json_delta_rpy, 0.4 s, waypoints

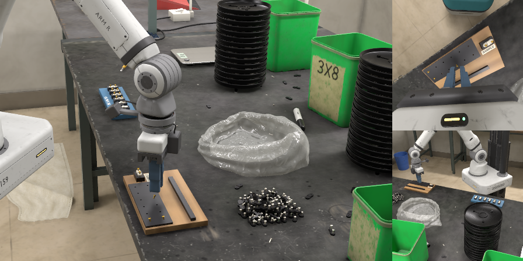R 553 -73 811, -1 0 -100, -13 99 0, 12. Camera 919 -1003 1385, -27 87 -42, 95 31 3

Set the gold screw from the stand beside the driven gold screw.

{"arm": {"position": {"x": -4.3, "y": -2.7, "z": -0.5}, "rotation": {"roll": 0.1, "pitch": 0.0, "yaw": -16.2}}}
